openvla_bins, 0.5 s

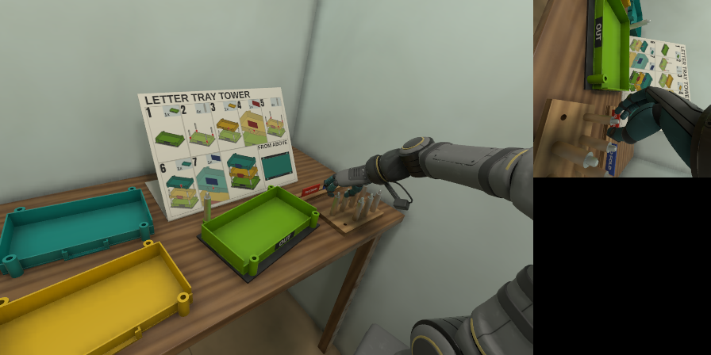R 186 40 687, -3 46 89, -98 -18 6, 24, tips 13 20 105, 20 57 105, 5 58 105. Camera 450, 12 -85 -51

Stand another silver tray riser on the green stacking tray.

126 139 135 128 130 128 78 128 128 128 128 128 128 128 128 128
